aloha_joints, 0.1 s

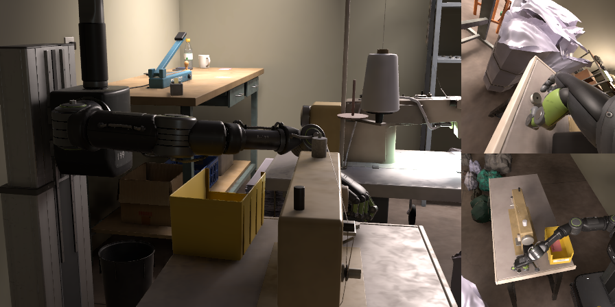R joints 89 12 83 45 -113 -59 50, 694 -43 774, -1 -1 -100, 99 -15 -1, 26, tips 18 22 97, 19 79 97, 6 50 71, -12 46 64, -26 44 58. Torso joints 624. Camera 705 -1298 1218, -22 95 -22, 97 23 0
[1.560, 0.212, 1.442, 0.791, -1.970, -1.027, 0.880, 0.31, 0.018, 0.022, 0.097, 0.019, 0.079, 0.097, 0.006, 0.050, 0.071, -0.012, 0.046, 0.064, -0.026, 0.044, 0.058, 0.624]

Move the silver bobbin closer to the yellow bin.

[1.536, 0.181, 1.436, 0.724, -1.961, -0.990, 0.840, 0.31, 0.018, 0.021, 0.097, 0.019, 0.079, 0.097, 0.007, 0.050, 0.071, -0.012, 0.045, 0.064, -0.026, 0.044, 0.058, 0.624]
